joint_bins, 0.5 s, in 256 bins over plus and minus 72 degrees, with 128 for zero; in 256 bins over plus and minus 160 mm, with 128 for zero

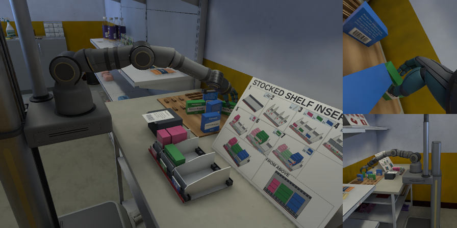R joints 17 73 6 43 52 25 -91, 746 -93 67, 35 -10 -93, 84 47 26, 41, tips 13 13 105, 18 66 105, 4 66 106. Torso joints 577. Base. Camera 45 -867 495, 40 81 -44, 90 -43 3

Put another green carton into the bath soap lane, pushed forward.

128 129 128 127 128 128 128 89 128 127 128 128 123 128 128 125 128 128 128 128 128
